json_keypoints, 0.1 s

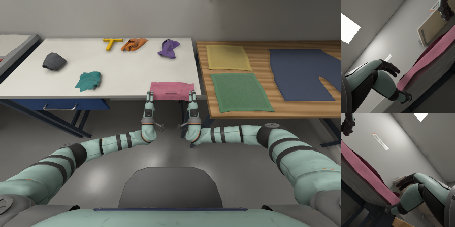R 535 -106 816, 97 0 -26, 26 0 97, 55, tips 13 7 105, 18 74 106, 3 74 105. L 536 100 813, 96 0 -26, -26 0 -96, 57, tips 13 -5 105, 18 -75 106, 3 -75 105. Base. Head 0 50. Camera 159 0 1305, 50 0 -87, 0 -100 0
{"right": {"points": [419.0, -105.9, 846.8, 525.4, -105.8, 779.9, 544.6, -105.7, 852.0], "thumb": [12.8, 6.8, 104.7], "index": [17.6, 73.5, 105.6], "middle": [3.3, 74.4, 105.4]}, "left": {"points": [420.5, 100.8, 844.2, 526.2, 100.6, 775.5, 546.4, 100.3, 849.6], "thumb": [12.5, -5.2, 104.9], "index": [17.9, -74.8, 105.7], "middle": [3.5, -74.5, 105.5]}, "base": [0.0, 0.0, 0.000], "head": [-0.001, 0.873]}

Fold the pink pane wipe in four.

{"right": {"points": [418.1, -105.9, 848.2, 525.3, -105.8, 784.6, 542.8, -105.7, 850.1], "thumb": [12.7, 10.4, 104.6], "index": [17.7, 69.7, 105.5], "middle": [3.3, 69.3, 105.4]}, "left": {"points": [419.2, 100.7, 845.6, 525.6, 100.7, 779.6, 544.4, 100.3, 848.5], "thumb": [12.5, -7.8, 104.8], "index": [17.9, -72.0, 105.7], "middle": [3.5, -69.3, 105.5]}, "base": [-0.1, 0.0, 0.000]}
